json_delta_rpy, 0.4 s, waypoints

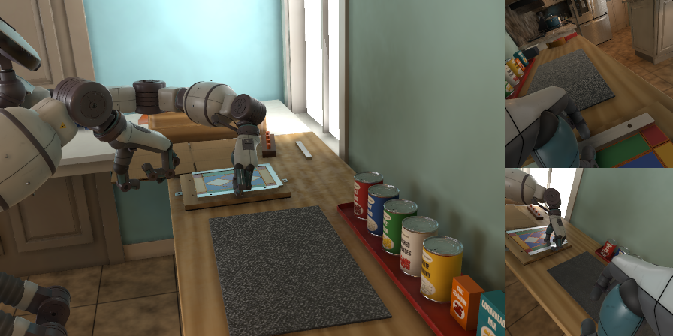R 479 -441 221, -4 17 -98, 96 28 1, 18, tips 24 31 134, 25 86 135, 9 54 92. L 740 -102 26, -20 2 -98, 6 100 1, 5, tips 24 -39 134, 27 -73 136, 9 -56 79. Camera 448 -1509 641, 22 91 -35, 97 -26 -6

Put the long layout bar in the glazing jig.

{"right": {"position": {"x": 0.1, "y": 0.1, "z": -0.1}, "thumb": {"thumb_x": 0.1, "thumb_y": 0.1, "thumb_z": 0.0}, "index": {"index_x": 0.0, "index_y": 0.3, "index_z": 0.0}, "middle": {"middle_x": 0.0, "middle_y": 0.0, "middle_z": 0.1}}, "left": {"position": {"x": 0.6, "y": 0.0, "z": 5.7}, "rotation": {"roll": 0.0, "pitch": 0.0, "yaw": 0.2}, "grip": 0.11, "thumb": {"thumb_x": 0.0, "thumb_y": 6.4, "thumb_z": -0.1}, "index": {"index_x": -1.0, "index_y": -7.3, "index_z": 0.0}, "middle": {"middle_x": 0.0, "middle_y": 0.5, "middle_z": 2.0}}}
